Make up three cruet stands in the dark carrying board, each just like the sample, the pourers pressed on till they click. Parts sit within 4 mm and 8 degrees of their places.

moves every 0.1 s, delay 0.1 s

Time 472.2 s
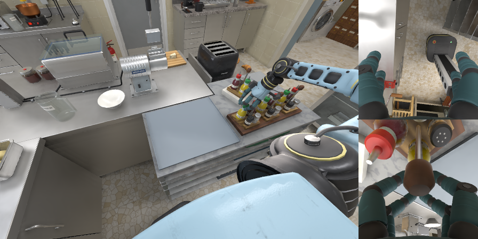C553 R583622370468594512466500406034t520477630i519527631m481514628r481485628e613546291 L384567256500600500587500549111t519566631i519434631m481434631r481566631e395519180 E470552

R497485499493500481500t499498501i500499500m500511502r500490502
R496482499491500475500m500507502r500494502
R497482500491500473500
R498486500494500480500r500498501
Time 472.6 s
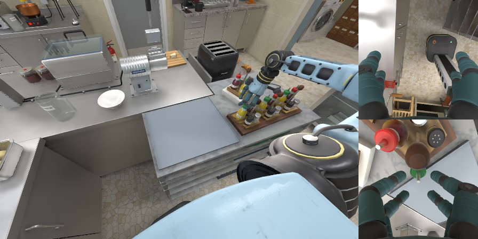C553 R582618369486599504466499406036t519474631i519527631m481524630r481476631e611547295 L384567256500600500587500549111t519566631i519434631m481434631r481566631e395519180 E470552

hold
hold
hold
hold
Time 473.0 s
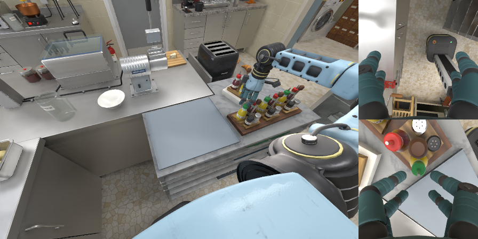C553 R582615369500600500466500406036t519474631i519526631m481526631r481475631e610549298 L384567256500600500587500549111t519566631i519434631m481434631r481566631e395519180 E470552

hold
R499502499t500511500i500489500m500489500r500512500
R499505499
R499509499t500511500i500489500m500488500r500512500
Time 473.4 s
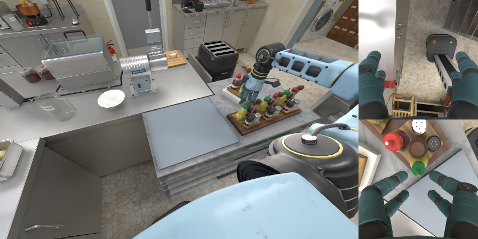C553 R582616370500600500466500406027t519479631i519522631m481522631r481479631e610549299 L384567256500600500587500549111t519566631i519434631m481434631r481566631e395519180 E470552

R500511499t500504500i500493500m500495500r500506500
R500509499t500504500m500495500r500505500
Rt500503500i500496500m500496500
Rt500509496i500486494m500485494r500515493
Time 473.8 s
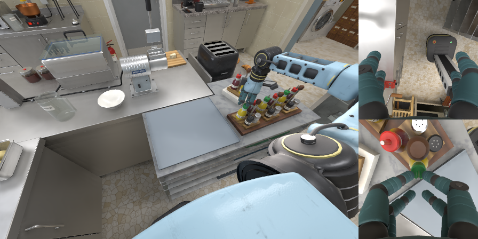C553 R582619370500600500466500406010t519487631i519513631m481513631r481488631e609550299 L384567256500600500587500549111t519566631i519434631m481434631r481566631e395519180 E470552

Rt500502500i500498500m500498500r500501500
Rt500509496i500485493m500485493r500516492
Rt500515493i500477488m500479488r500522488
hold
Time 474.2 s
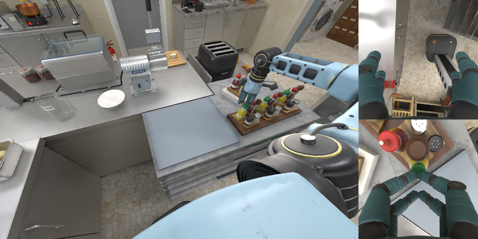C553 R582619370500600500466500406002t519491630i519509630m481506629r481495629e609550299 L384567256500600500587500549111t519566631i519434631m481434631r481566631e395519180 E470552

Rt500512494i500481490m500482490r500518490
R500503499t500510496i500484492m500485492r500515492
R501506499t500509496i500486493m500487493r500513493
R501509500t500508497i500487494m500488494r500511494
R501511500t500507497i500489495m500490495r500510495
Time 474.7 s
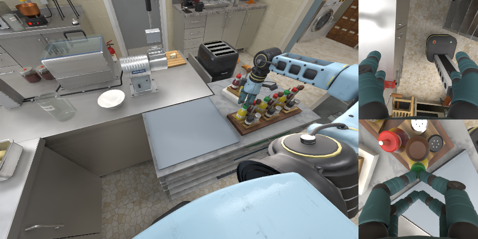C553 R582620370500600500466500406001t519491629i519508630m481506629r481495629e609550300 L384567256500600500587500549111t519566631i519434631m481434631r481566631e395519180 E470552

R501511501
R501511501
R501511501t500509496i500485493m500486493r500514493
Rt500512495i500480491m500482490r500518490
